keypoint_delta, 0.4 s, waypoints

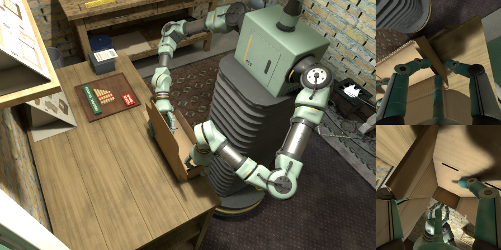R -34 1005 719, 11 54 -83, 99 4 15, 91, tips 0 -53 147, 47 26 147, -46 27 147. L 113 965 525, -1 100 1, 48 1 -88, 35, tips 0 26 147, 23 -12 146, -21 -12 146. Base. Camera 1860, 6 79 61, 100 -7 0

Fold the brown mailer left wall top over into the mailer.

R491494519475499499516500500t500500499i529507494m500501500 L480486526484502534498494509t500491500i493504501m506504501 B500500500
